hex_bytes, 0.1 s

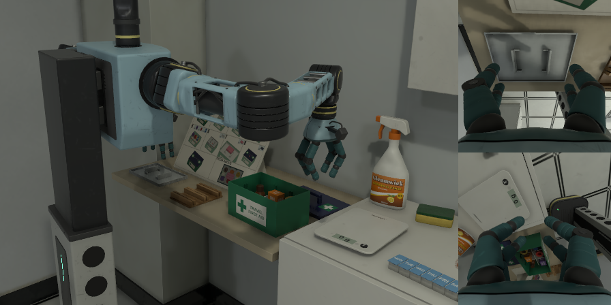R 218 417 1149, 0 100 0, -93 0 -37, 29, tips 19 -23 131, 19 23 131, -19 23 131, -19 -23 131. L -261 571 1786, 0 100 -1, 67 -1 -74, 106, tips 18 61 131, 19 -61 131, -19 -61 131, -19 61 131. Base. Camera 669, 0 31 95, 100 0 0

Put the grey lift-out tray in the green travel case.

800800800800800800BCE8008008008008008008008008008008008008008008008008008000D8800800800800800800800800800800800800800800800
